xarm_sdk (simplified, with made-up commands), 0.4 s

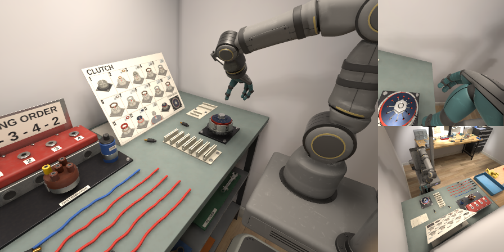R 355 -116 184, 24 -10 -97, -57 -82 -6, 60, tips 13 3 105, 20 75 106, 6 76 105. Base. Camera 121 536 452, 48 -72 -51, -82 -57 3
arm.set_servo_cartesian([354.7, -116.5, 184.5, -176.5, -14.8, -35.4])
arm.set_gripper_position(629)
arm.move_thumb(12.7, 3.2, 104.6)
arm.move_index(20.2, 75.2, 105.7)
arm.move_middle(5.6, 75.7, 105.2)
base.move(0.0, 0.0, 0.0)

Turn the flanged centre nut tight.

finish()
